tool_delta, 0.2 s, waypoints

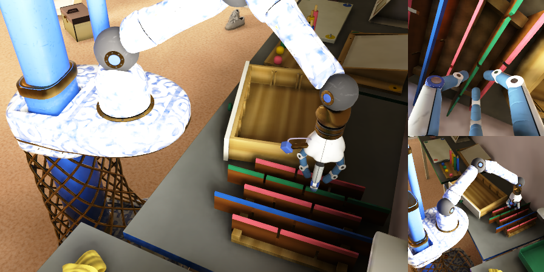R 269 691 656, 0 100 0, 38 0 92, 33, tips 0 -24 146, 21 12 146, -21 12 146. Base. Camera 791, 0 65 76, 100 0 0

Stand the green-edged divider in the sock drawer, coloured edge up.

R498500519500500500492t500504500i497498500m503498500 B500500500
